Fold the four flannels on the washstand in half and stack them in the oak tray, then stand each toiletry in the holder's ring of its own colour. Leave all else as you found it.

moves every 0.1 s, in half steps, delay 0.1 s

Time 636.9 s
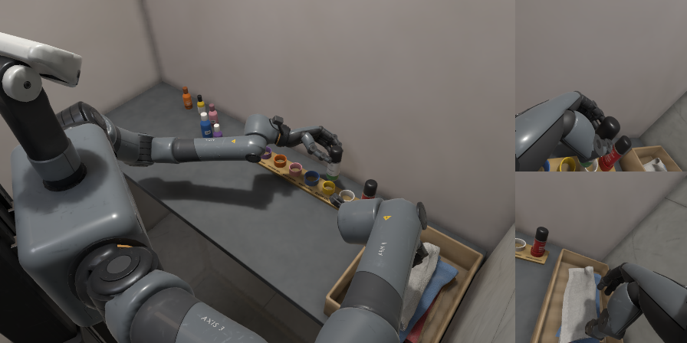C547 R563682359500600500594500534058t517509624i527584625m506584625r484584621e507608272 L547691445568534435431500427028t517475623i526430625m506430625r486437620e409690453

L527514486497502495500
L524516487
L520518488497500497500
L519516490497500497500
L516518493497500497500
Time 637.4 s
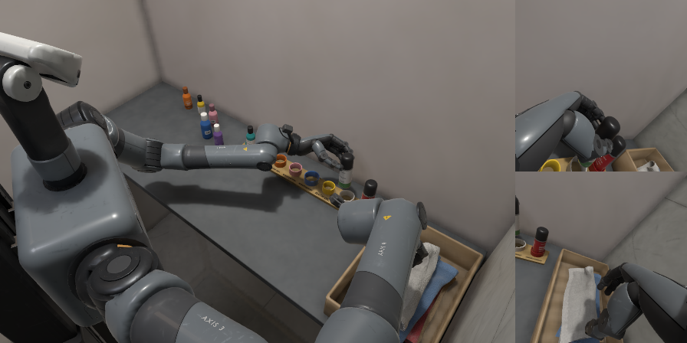C547 R563682359500600500594500534058t517509624i527584625m506584625r484584621e507608272 L554695441569529433430500428028t517475623i526430625m506431625r486437620e415691449

L514516493
L512514495498500499500
L510508495
L508506497500500497500
L505504497
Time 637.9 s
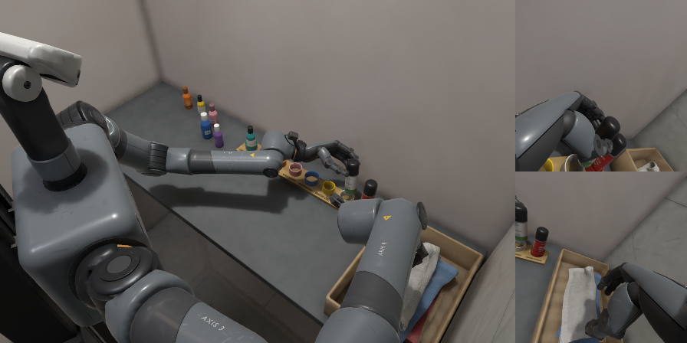C547 R563682359500600500594500534058t517509624i527584625m506584625r484584621e507608272 L558698440569527433430500428028t517475623i526430625m506431625r486437620e418692447

hold
hold
hold
L497502500
L497504500502502501500
L497506500503502503500
